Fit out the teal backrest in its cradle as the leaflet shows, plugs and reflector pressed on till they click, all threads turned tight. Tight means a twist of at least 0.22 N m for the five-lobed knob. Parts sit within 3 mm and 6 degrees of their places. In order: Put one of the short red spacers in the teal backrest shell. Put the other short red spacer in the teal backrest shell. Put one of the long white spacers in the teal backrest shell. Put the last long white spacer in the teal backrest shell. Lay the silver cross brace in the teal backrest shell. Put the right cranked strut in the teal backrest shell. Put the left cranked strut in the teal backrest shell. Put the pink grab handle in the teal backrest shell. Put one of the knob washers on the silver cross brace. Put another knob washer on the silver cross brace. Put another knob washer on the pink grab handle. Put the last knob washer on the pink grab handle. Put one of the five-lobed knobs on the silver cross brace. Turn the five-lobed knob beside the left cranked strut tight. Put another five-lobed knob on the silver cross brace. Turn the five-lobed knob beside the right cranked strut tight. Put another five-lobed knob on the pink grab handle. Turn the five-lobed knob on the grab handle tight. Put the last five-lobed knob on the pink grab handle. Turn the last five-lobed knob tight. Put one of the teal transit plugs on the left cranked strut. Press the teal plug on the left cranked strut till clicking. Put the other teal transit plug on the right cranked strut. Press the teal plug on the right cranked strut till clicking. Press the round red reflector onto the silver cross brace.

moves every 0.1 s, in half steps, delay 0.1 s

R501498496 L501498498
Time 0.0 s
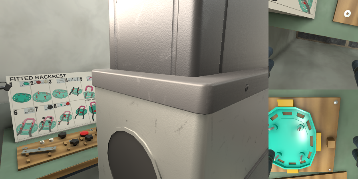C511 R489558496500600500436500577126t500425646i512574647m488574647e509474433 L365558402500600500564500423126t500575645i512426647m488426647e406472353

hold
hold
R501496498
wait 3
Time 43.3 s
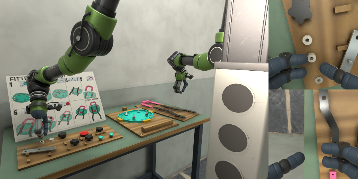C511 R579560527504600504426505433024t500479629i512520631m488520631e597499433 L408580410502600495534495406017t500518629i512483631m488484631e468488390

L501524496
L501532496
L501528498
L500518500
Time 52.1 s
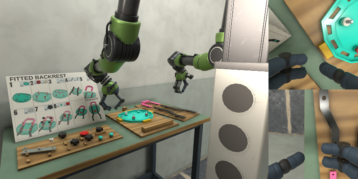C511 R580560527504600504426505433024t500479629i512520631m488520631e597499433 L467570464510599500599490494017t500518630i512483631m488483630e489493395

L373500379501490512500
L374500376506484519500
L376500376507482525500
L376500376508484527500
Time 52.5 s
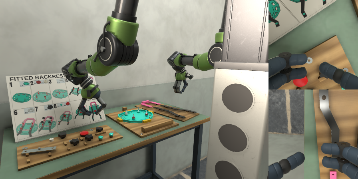C511 R580560527504600503426505433024t500479629i512520631m488520631e597499433 L446571444502600504600498502017t500518630i512483631m488483630e489496384

L374500376505488524500
L375504378502492520500
L380514389497496511500
L395528404494500502500
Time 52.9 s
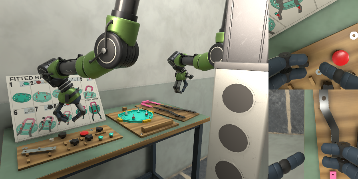C511 R580560527504600504426505433024t500479629i512520631m488520631e597499434 L425571424490599506599509507017t500518630i512483631m488483630e487496378

L424544433491508484500
L455552461490514472500
L481540485490514474500
L494520495495508483500
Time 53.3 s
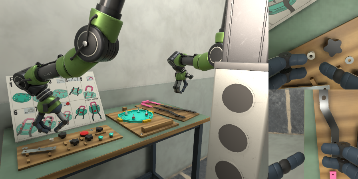C511 R579560527504600504426505433024t500479629i512520631m488520631e597499434 L415579416503600502600497501017t500518630i512483631m488483630e469490383

hold
hold
hold
hold
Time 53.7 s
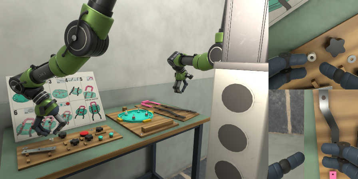C511 R580560527504600504426505433024t500479629i512520631m488520631e597499433 L415580416506600501600494500017t500518630i512483631m488483630e466488384

hold
hold
hold
hold
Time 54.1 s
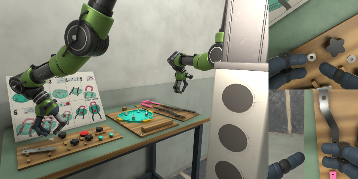C511 R579560527504600504426506433024t500479629i512520631m488520631e597499434 L415580416506600501600494500017t500518630i512483631m488483630e466488384

L504498499
hold
hold
hold
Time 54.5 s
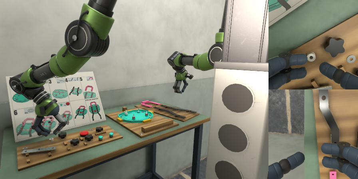C511 R580560527504600504426505433024t500479629i512520631m488520631e597499433 L415580416506600501600494500017t500518630i512483631m488483630e466488384

L502512499
L502524501
L502532501
L502530499
hold
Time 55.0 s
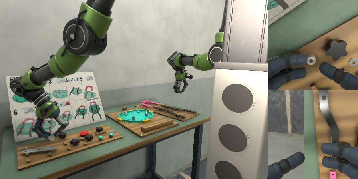C511 R579560527504600504426505433024t500479629i512520631m488520631e597499433 L415584416506600500600494500017t500518630i512483631m488483630e463486386

L501508498
hold
Lt500495500i500504500m500504500
Li500505500m500505500
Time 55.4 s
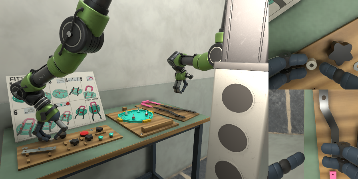C511 R579560527504600504426505433024t500479629i512520631m488520631e597499433 L415586416506600501600494500017t500517630i512483631m488484630e462485386

Lt500495500i500505500m500505500
Lt500495500i500505500m500505500
Lt500495500i500505500m500505500
L502498499t500499500i500505500m500505500
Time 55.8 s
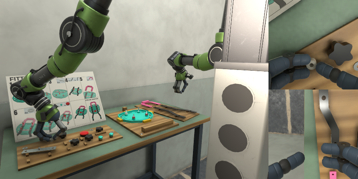C511 R579560527504600504426505433024t500479629i512520631m488520631e597499433 L415586416506600501600494500004t500511630i512489631m488490631e462485386

Li500506499m500505499
Lt500498499i500501499m500501499
Lt500496498i500502498m500500499
hold
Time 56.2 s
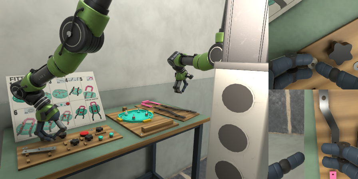C511 R580560527504600504426505433024t500479629i512520631m488520631e597499433 L415586416506600501600494500003t500511630i512490632m488492631e462485386

hold
L502498499m500501499
L502496499
hold
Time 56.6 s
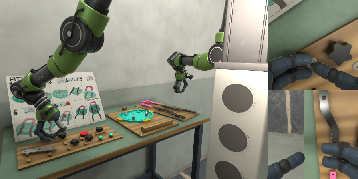C511 R580560527504600504426505433024t500479629i512520631m488520631e597499433 L415585416506600501600494500001t500509629i512490631m488491630e462485386

hold
Lm500501500
hold
Lt500498499
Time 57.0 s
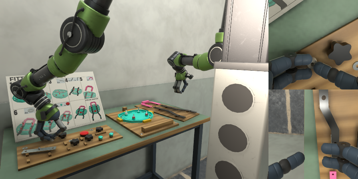C511 R579560527504600504426505433024t500479629i512520631m488520631e597499433 L415585416506600501600494500001t500509629i512490631m488492630e462486386

hold
hold
hold
L503498497
hold
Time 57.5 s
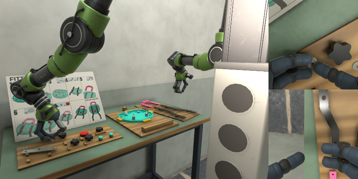C511 R579560527504600504426505433024t500479629i512520631m488520631e597499433 L415585416506600501600494500001t500509629i512490631m488492630e462486386

hold
hold
L502464501493502483500
L507430508482498468500
L529410535453480468500
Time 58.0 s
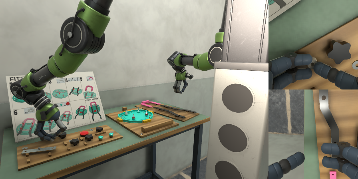C511 R580560527504600504426505433024t500479629i512520631m488520631e597499433 L416583416510600499600490500001t500509629i512490631m488492630e459483388

L562418563424458481500
L597444590418442497500
L615468600434438511500
L606488584478462517500
